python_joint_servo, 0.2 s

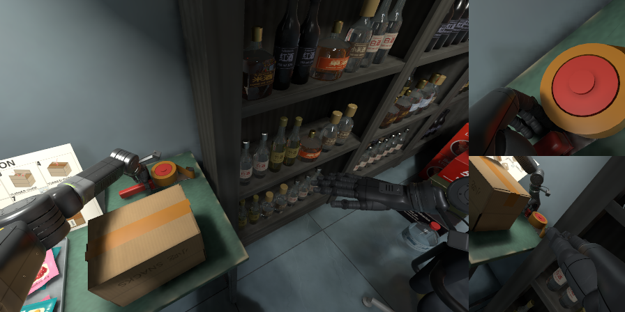R joints -3 68 2 118 106 -58 -43, 358 -270 1007, 9 27 -96, 47 84 28, 30, tips 56 104 75, 27 144 97, 4 154 102, -17 145 98, -40 123 85. L joints 57 35 -70 44 56 -48 43, 602 389 787, -14 -14 -98, -88 -44 19, 46, tips 15 -16 125, 21 -77 125, 4 -77 125, -12 -77 122, -27 -80 109. Torso joints 369. Base. Head 2 43. Camera 76 3 1466, 72 3 -69, 4 -100 0
right.servo_j([-0.048, 1.185, 0.027, 2.054, 1.842, -1.016, -0.754])
right.gripper.move(0.030)
right.move_thumb(0.056, 0.104, 0.075)
right.move_index(0.027, 0.144, 0.097)
right.move_middle(0.004, 0.154, 0.102)
right.move_ring(-0.017, 0.145, 0.098)
right.move_little(-0.040, 0.123, 0.085)
left.servo_j([0.996, 0.619, -1.230, 0.764, 0.975, -0.834, 0.752])
left.gripper.move(0.046)
left.move_thumb(0.015, -0.016, 0.125)
left.move_index(0.021, -0.077, 0.125)
left.move_middle(0.004, -0.077, 0.125)
left.move_ring(-0.012, -0.077, 0.122)
left.move_little(-0.027, -0.080, 0.109)
torso.move(0.369)
base.move(0.000, 0.000, 0.000)
head.move(0.038, 0.756)

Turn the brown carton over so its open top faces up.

right.move_index(0.026, 0.144, 0.097)
right.move_middle(0.005, 0.153, 0.102)
right.move_ring(-0.017, 0.145, 0.097)
left.servo_j([1.006, 0.601, -1.228, 0.732, 0.990, -0.847, 0.726])
left.move_middle(0.004, -0.078, 0.125)
left.move_ring(-0.012, -0.077, 0.121)
base.move(0.000, 0.000, -0.001)
head.move(0.041, 0.757)
